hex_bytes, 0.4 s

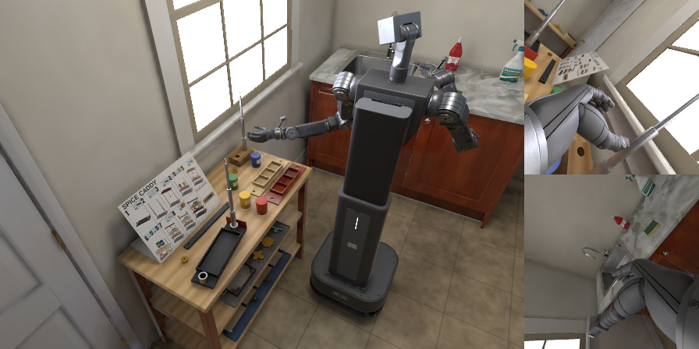R 740 724 1660, -62 -9 78, 69 41 60, 81, tips 13 -10 103, 18 89 104, 3 90 105, -11 90 102, -24 88 86. L -89 1000 1548, -85 -3 53, 53 3 85, 56, tips 12 -5 105, 18 -73 106, 3 -74 105, -10 -74 102, -23 -75 91. Base. Camera 1217, -3 64 76, 100 4 0

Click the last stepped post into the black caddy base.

8008048048008008000008008008008008008008008008008008008008008008007A78848A57806D27CB4F2800800800800800800800800800800800800800800800800800800
